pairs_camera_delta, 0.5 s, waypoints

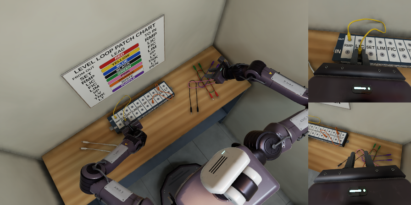R 296 -160 1217, -51 -9 86, 56 -79 25, 29. L -165 110 1325, -44 -38 82, 82 -55 18, 10. Base. Camera 1319, -5 -37 -93

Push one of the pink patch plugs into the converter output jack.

R: position x=+52 y=-30 z=+40 rotation rx=+2.0 ry=+21.9 rz=-17.8 | L: position x=+14 y=+8 z=-32 rotation rx=+0.0 ry=+0.1 rz=+0.0 grip=+11 | base forward=+0 left=+0 turn_left=+0.0
